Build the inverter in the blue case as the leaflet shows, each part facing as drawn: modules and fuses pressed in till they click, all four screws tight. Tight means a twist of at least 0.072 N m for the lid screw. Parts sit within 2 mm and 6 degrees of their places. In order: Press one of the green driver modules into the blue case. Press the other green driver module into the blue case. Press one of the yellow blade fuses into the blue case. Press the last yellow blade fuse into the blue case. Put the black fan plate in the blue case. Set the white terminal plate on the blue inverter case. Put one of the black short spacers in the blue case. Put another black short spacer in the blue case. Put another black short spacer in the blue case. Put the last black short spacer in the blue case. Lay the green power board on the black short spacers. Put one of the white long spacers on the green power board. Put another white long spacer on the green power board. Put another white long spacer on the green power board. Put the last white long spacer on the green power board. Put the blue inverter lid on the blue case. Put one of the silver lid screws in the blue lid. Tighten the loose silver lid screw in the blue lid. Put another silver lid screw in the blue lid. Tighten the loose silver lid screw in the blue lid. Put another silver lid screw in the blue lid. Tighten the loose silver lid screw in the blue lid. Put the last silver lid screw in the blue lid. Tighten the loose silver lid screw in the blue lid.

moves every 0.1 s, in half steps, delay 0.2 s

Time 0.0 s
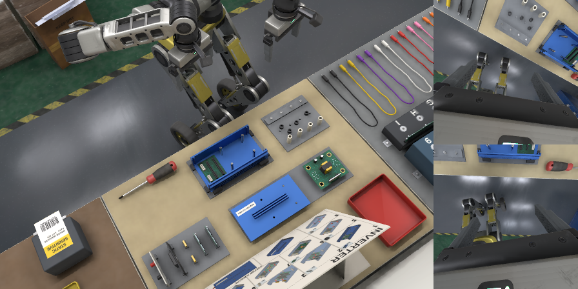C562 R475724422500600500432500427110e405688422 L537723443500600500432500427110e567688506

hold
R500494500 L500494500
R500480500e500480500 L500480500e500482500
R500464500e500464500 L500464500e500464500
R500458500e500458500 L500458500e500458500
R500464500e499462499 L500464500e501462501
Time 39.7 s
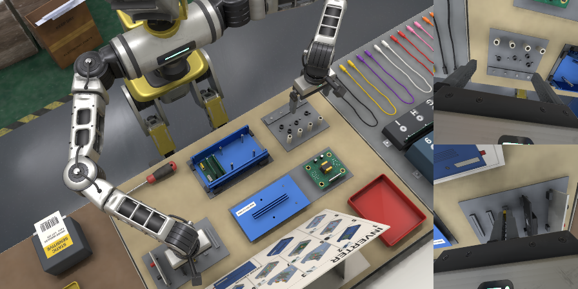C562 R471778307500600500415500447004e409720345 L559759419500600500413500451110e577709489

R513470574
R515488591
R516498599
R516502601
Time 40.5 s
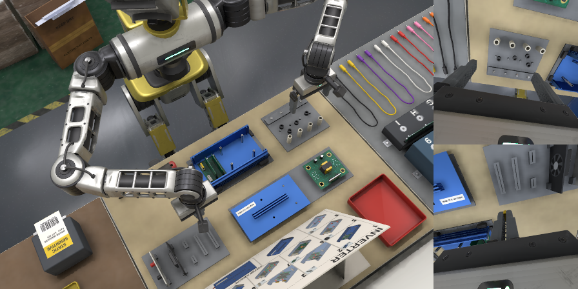C562 R476767338500600499415500447004e404715345 L559759419500600500413500451110e577708489

R515502594
R513510577
R510520559
R507524534
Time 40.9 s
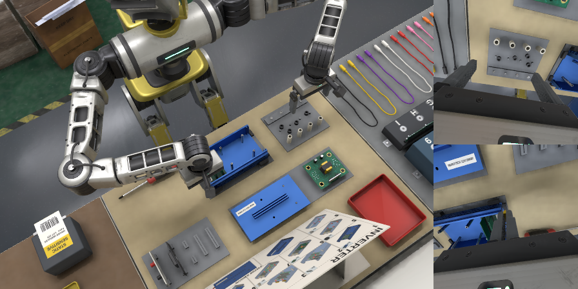C562 R480767357500600500415500447004e409716345 L559759419500600500413500451110e577708489

R502522514
R500514503
hold
R500500500
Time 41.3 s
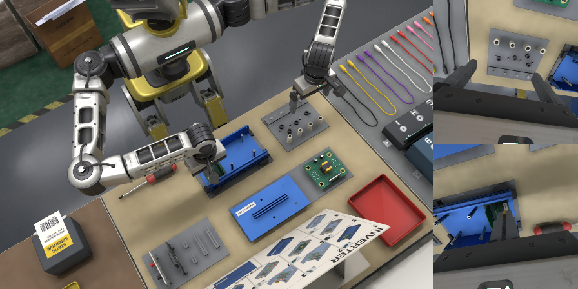C562 R481772368500600500415500447004e413719345 L559759419500600500413500451110e577708489

R500500500500502500500
hold
hold
R500522500
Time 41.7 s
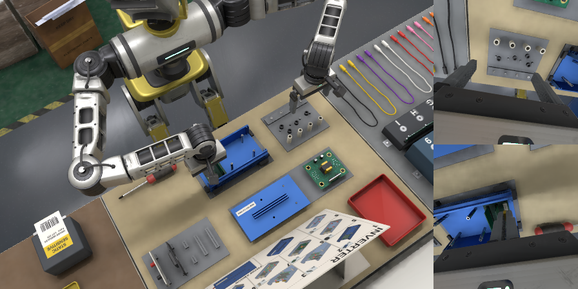C562 R481772368500600500415500448004e413719345 L559759419500600500413500451110e577708489

R501542501
R501536501
R500520500
R500512500
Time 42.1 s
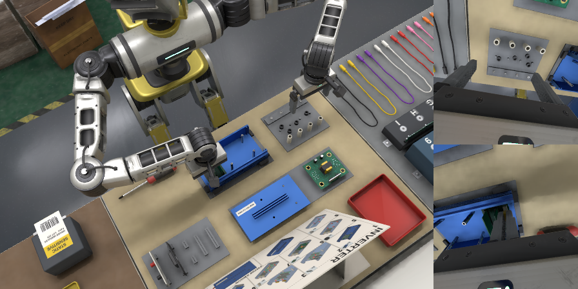C562 R482778368500600500415500448004e413721345 L559759419500600500413500451110e577708489

R500514500
R500518500
R500518500
R499514501
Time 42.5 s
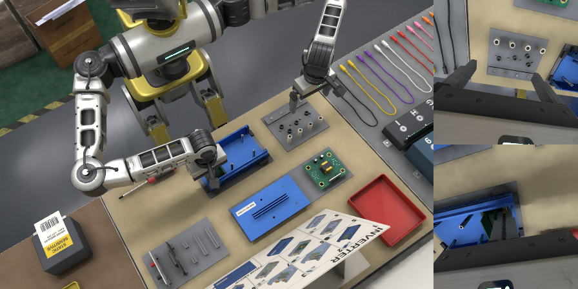C562 R482780368500600500415500448004e413723345 L559759419500600500413500451110e577708489

hold
hold
R499506501
R499498501
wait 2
